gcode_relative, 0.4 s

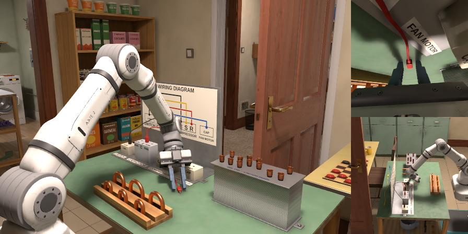R 537 39 837, -35 -54 -77, 84 -55 0, 26. Base. Camera -118 -631 1296, 67 70 -23, 72 -69 -1

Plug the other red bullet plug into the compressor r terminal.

G91 G1 X-0.2 Y-0.1 Z-0.6 A-0.1 B0.0 C0.0 S0.2
